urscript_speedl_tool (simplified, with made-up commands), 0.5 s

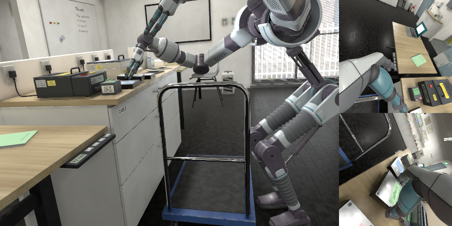R -248 184 1593, -48 88 2, -7 -2 -100, 97, tips 23 3 154, 29 121 156, 6 119 155. L -66 -67 1142, -64 64 43, 18 -41 89, 119, tips 21 14 152, 30 -130 154, 6 -130 154. Camera 1048, -2 27 96, 100 8 0

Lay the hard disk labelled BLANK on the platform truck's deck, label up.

right: speedl(in_tool([0.135, 0.073, -0.129, -0.06, 0.00, -0.12]), a=5)
right: rq_move(79)
right: set_thumb([-0.003, 0.002, 0.000])
right: set_index([-0.001, 0.003, 0.001])
right: set_middle([0.000, 0.000, 0.000])
left: speedl(in_tool([0.000, 0.000, 0.000, 0.00, 0.00, 0.00]), a=5)
left: rq_move(0)
left: set_thumb([0.000, 0.000, 0.000])
left: set_index([0.000, 0.000, 0.000])
left: set_middle([0.000, 0.000, 0.000])
